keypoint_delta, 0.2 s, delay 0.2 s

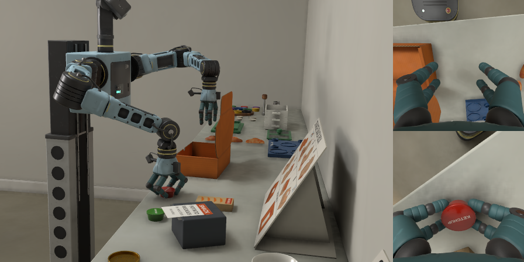R -83 505 1461, 0 100 0, 66 0 75, 27, tips 19 -22 108, 19 22 108, -19 23 110, -19 -23 109. L 59 349 2022, 0 100 1, 26 -1 97, 72, tips 19 44 131, 19 -44 131, -19 -44 131, -19 44 131. Base. Camera 502, 0 19 98, 100 -2 0

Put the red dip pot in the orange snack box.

R500442500502500504496500497t500501499i500499500m500495497r500505497 L500500500498500496501500504t500501500i500500500m500501500r500500500 B500500500
